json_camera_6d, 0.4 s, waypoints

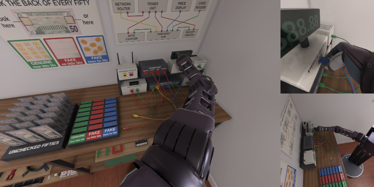R 343 -200 774, -9 17 98, 99 -12 11, 6, tips 12 27 104, 13 54 105, 6 38 52, -9 37 47, -18 35 42. Base. Head -52 45. Camera 623, 0 -71 -71
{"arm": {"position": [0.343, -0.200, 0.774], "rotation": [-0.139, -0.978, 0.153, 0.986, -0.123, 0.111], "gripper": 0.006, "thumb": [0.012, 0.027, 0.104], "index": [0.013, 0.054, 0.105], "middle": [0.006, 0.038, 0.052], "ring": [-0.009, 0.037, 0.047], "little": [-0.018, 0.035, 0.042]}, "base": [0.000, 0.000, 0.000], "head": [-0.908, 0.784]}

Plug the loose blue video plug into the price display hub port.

{"arm": {"position": [0.339, -0.203, 0.779], "rotation": [-0.145, -0.978, 0.150, 0.985, -0.128, 0.118], "gripper": 0.000, "thumb": [0.018, 0.057, 0.088], "index": [0.020, 0.022, 0.088], "middle": [0.006, 0.038, 0.053], "ring": [-0.009, 0.037, 0.046], "little": [-0.018, 0.035, 0.043]}, "base": [0.000, 0.000, 0.000], "head": [-0.906, 0.784]}
